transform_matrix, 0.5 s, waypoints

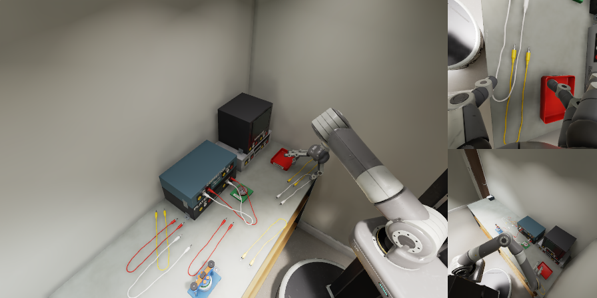R 54 -557 74, 44 -5 -90, 55 -77 31, 103, tips 0 -64 176, 30 125 157, 0 63 178, -30 124 157. Base. Camera 671 211 1017, -15 -73 -67, -98 20 -1
matrix: 0.709 0.552 0.440 0.054 0.631 -0.775 -0.045 -0.557 0.316 0.309 -0.897 0.074; gripper: 0.103; thumb: 0.000 -0.064 0.176; index: 0.030 0.125 0.157; middle: 0.000 0.063 0.178; ring: -0.030 0.124 0.157
base: 0.000 0.000 0.000

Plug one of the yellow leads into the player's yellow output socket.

matrix: 0.707 0.552 0.442 0.054 0.631 -0.775 -0.041 -0.557 0.319 0.308 -0.896 0.116; gripper: 0.105; thumb: 0.000 -0.065 0.176; ring: -0.030 0.125 0.157
